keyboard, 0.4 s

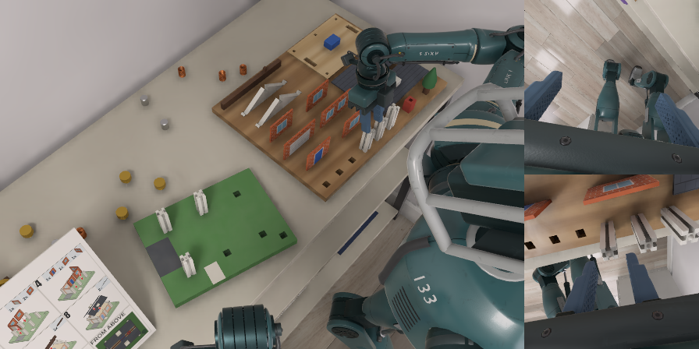R 253 991 774, 15 98 -15, 70 0 72, 34. L -20 853 188, 0 100 0, 18 0 98, 110. Base. Camera 1114, 0 84 54, 100 0 0

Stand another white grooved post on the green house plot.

R> a1 f24
